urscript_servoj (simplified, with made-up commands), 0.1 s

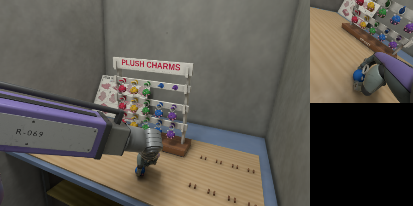R joints 31 69 40 42 -59 -64, 554 -154 35, -7 21 -97, 95 32 0, 33, tips 15 23 122, 24 69 123, 6 72 123, -8 29 69, -16 31 59. Torso joints 695. Base. Camera 16 -500 515, 84 46 -30, 49 -87 4
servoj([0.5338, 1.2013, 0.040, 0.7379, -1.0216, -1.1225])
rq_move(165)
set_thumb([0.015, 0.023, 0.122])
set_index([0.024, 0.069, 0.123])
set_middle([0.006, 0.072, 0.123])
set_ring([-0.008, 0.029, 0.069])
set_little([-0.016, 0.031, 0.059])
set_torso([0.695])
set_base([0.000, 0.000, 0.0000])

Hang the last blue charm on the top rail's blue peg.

servoj([0.5233, 1.1861, 0.024, 0.7286, -0.9170, -1.0088])
rq_move(205)
set_thumb([0.015, 0.033, 0.120])
set_index([0.023, 0.066, 0.122])
set_middle([0.006, 0.067, 0.122])
set_ring([-0.008, 0.029, 0.065])
set_little([-0.016, 0.031, 0.057])
